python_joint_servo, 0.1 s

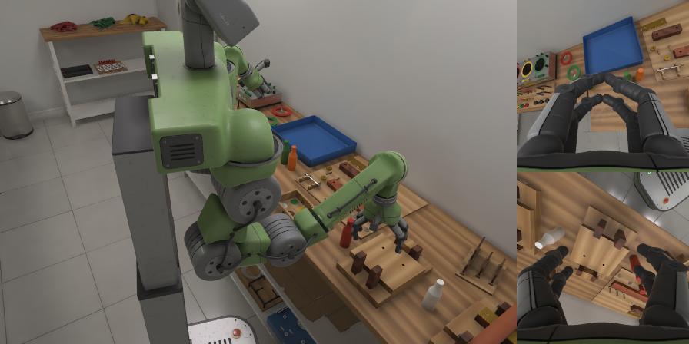R joints -8 -26 91 59 114 154 -14, 485 -149 215, 16 0 -99, -70 70 -11, 100, tips 18 -58 147, 18 58 147, -18 58 147, -18 -58 147. L joints 66 -19 75 94 81 -141 97, 352 550 359, 61 35 -71, 13 -93 -35, 0, tips 18 9 145, 18 -4 146, -18 -6 146, -18 7 146. Torso joints 776. Base. Camera -64 -740 961, 24 77 -59, 96 -27 4
right.servo_j([-0.132, -0.453, 1.589, 1.027, 1.985, 2.679, -0.236])
right.gripper.move(0.100)
right.move_thumb(0.018, -0.058, 0.147)
right.move_index(0.018, 0.058, 0.147)
right.move_middle(-0.018, 0.058, 0.147)
right.move_ring(-0.018, -0.058, 0.147)
left.servo_j([1.153, -0.323, 1.308, 1.642, 1.416, -2.465, 1.692])
left.gripper.move(0.000)
left.move_thumb(0.018, 0.009, 0.145)
left.move_index(0.018, -0.004, 0.146)
left.move_middle(-0.018, -0.006, 0.146)
left.move_ring(-0.018, 0.007, 0.146)
torso.move(0.776)
base.move(0.000, 0.000, 0.000)

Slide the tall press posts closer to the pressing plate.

right.servo_j([-0.128, -0.402, 1.499, 1.000, 1.928, 2.761, -0.023])
right.move_middle(-0.018, 0.058, 0.146)
left.move_thumb(0.018, 0.006, 0.145)
left.move_index(0.018, -0.001, 0.145)
left.move_middle(-0.018, -0.003, 0.144)
left.move_ring(-0.018, 0.003, 0.144)
